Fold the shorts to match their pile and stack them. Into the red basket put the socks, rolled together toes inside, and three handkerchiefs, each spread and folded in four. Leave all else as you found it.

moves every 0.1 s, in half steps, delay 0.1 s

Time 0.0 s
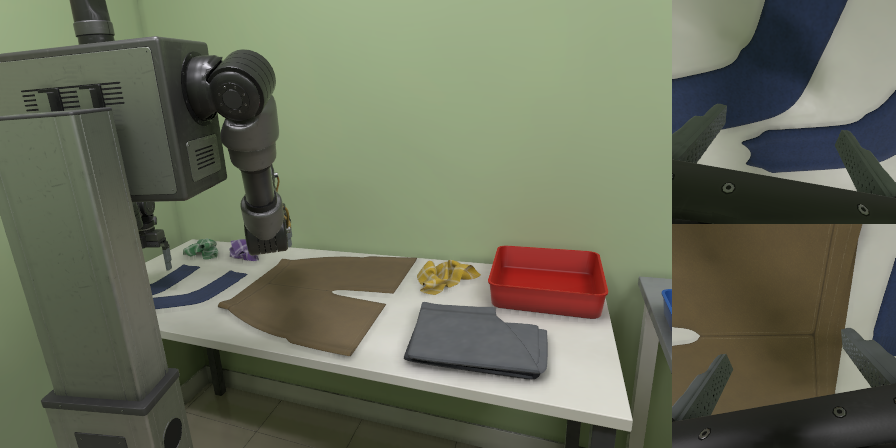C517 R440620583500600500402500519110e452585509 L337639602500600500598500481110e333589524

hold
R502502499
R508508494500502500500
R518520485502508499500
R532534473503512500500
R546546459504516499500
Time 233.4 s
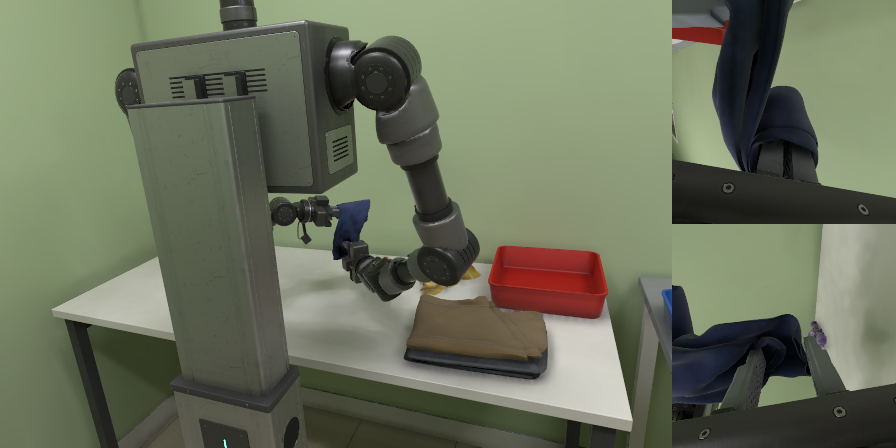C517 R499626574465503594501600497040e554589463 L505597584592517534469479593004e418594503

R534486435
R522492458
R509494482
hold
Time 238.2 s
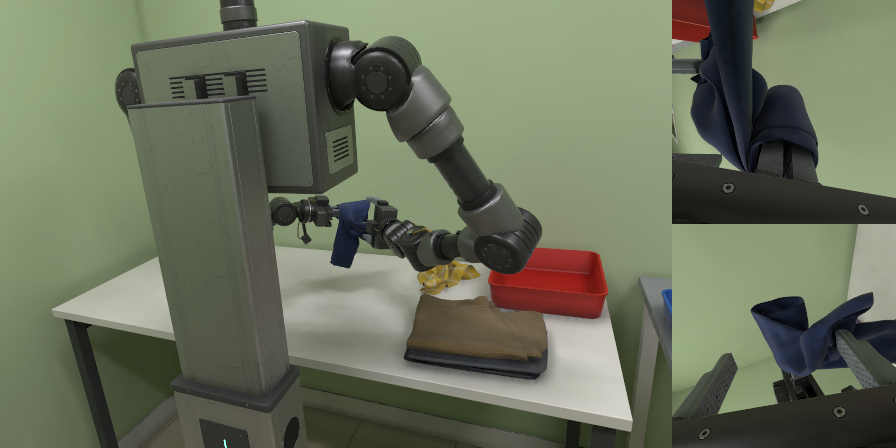C517 R515597567465500594484599494100e575579453 L505597584592517534469479593004e418594503

hold
hold
hold
hold
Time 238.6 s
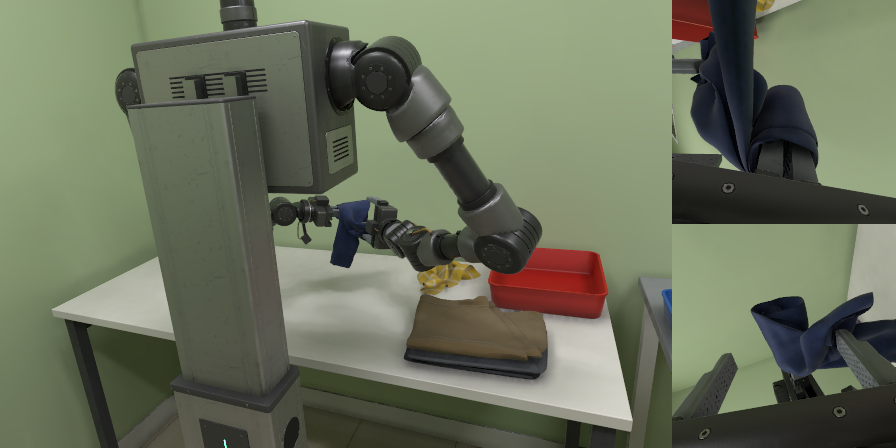C517 R515597567465500594484599494100e575579453 L505597584592517534469479593004e418594503

hold
hold
hold
hold
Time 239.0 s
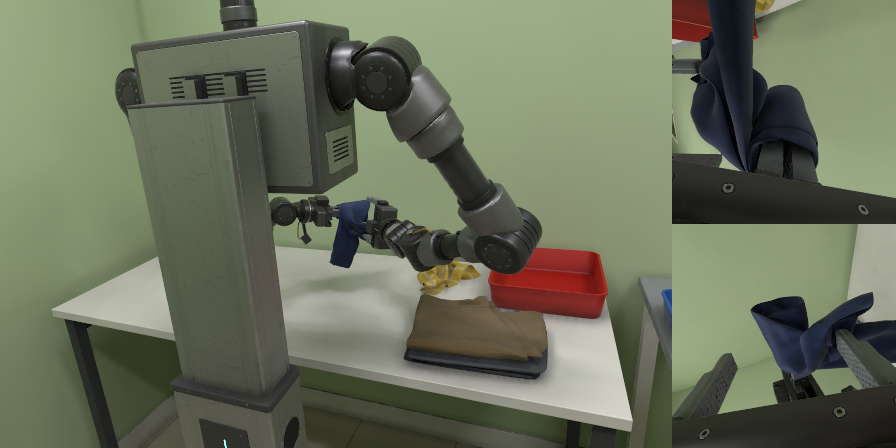C517 R515597567465500594484599494100e575579453 L505597584592517534469479593004e418594503

hold
R505508481
R510518463
R513526450
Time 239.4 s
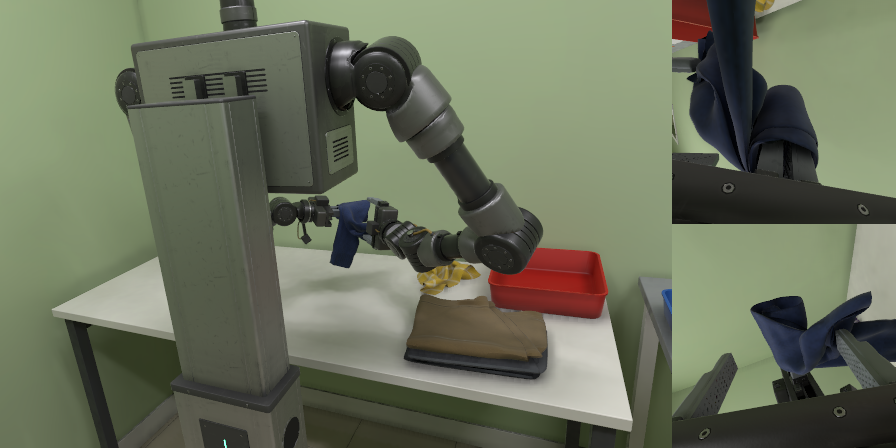C517 R515598565465500594484599494100e575579453 L505597584592517534469479593004e418594503

R513526450
R513526450
R512522456e508490469
R507516471e507492481
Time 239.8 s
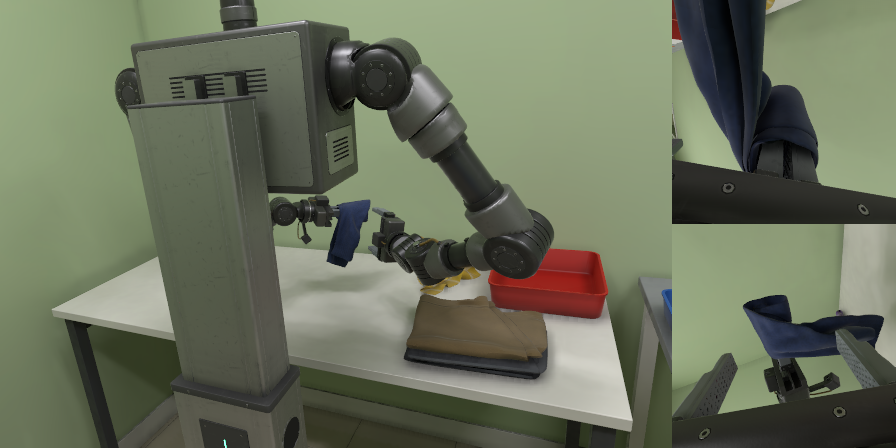C517 R518604554465500594484598494100e577577443 L505597584592517534469479593004e418594503

Re503496495
R499502498
hold
hold
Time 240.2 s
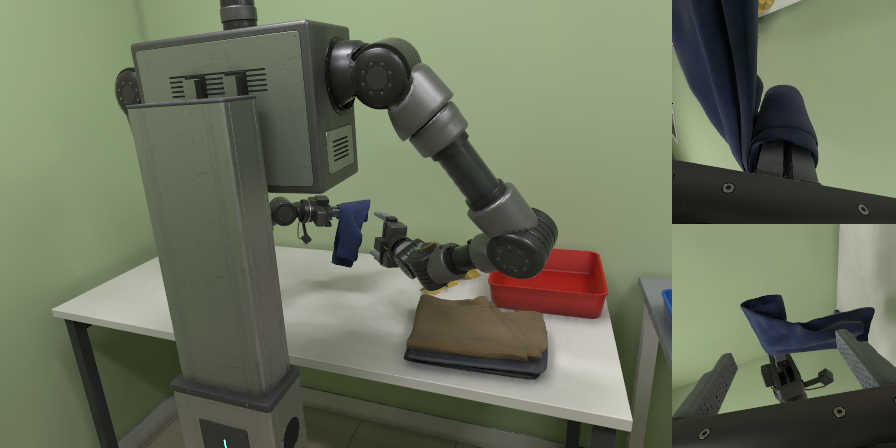C517 R519605553465500594484599494100e577576442 L505597584592517534469479593004e418593503

hold
hold
hold
hold
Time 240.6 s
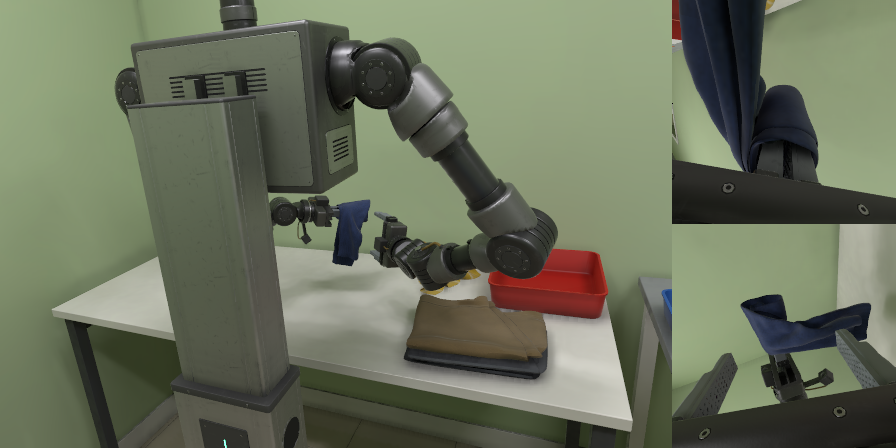C517 R519605553465500594484599494100e577576442 L505597584592517534469479593004e418593503

hold
hold
hold
hold
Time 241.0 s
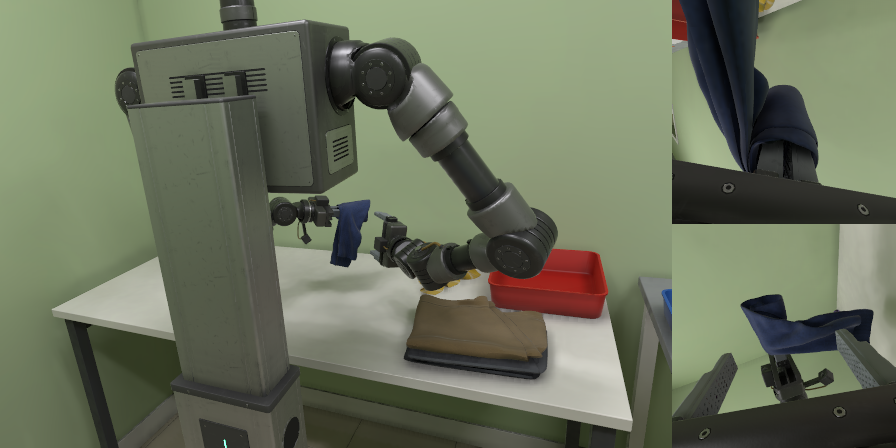C517 R519605553465500594484599494100e577576442 L505597584592517534469479593004e418593503

hold
hold
hold
hold
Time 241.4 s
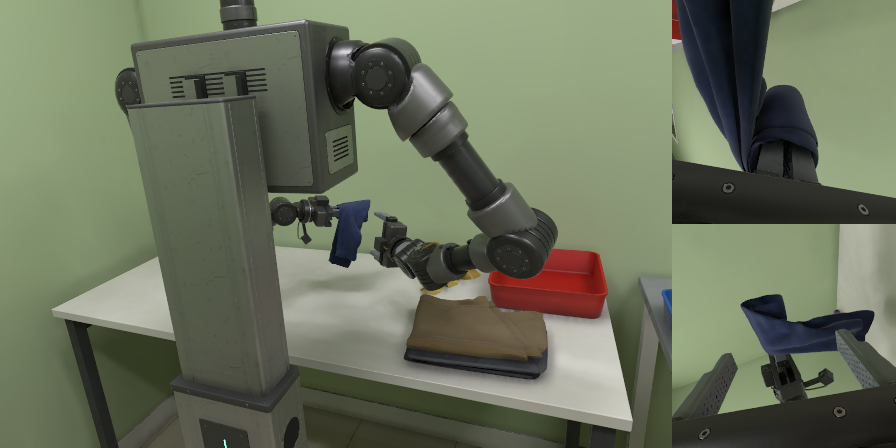C517 R519605553465500594484598494100e577576442 L505597584592517534469479593004e418593503

hold
hold
hold
hold
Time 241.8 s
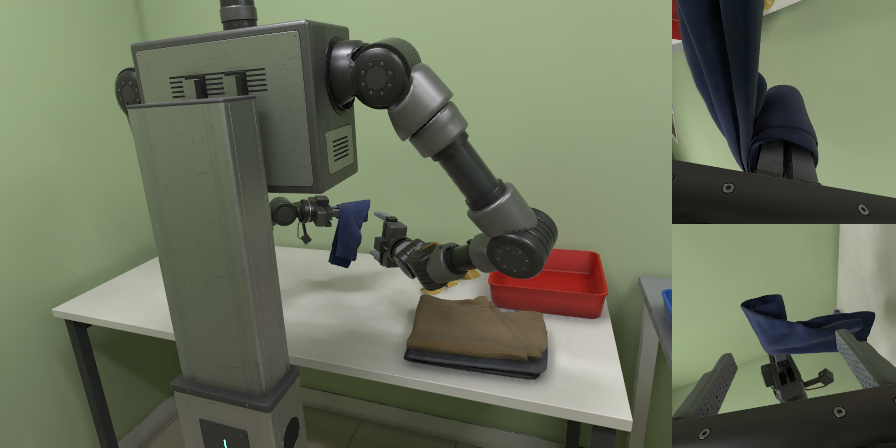C517 R519605553465500594484598494100e577576442 L505597584592517534469479593004e418593503

hold
hold
hold
hold
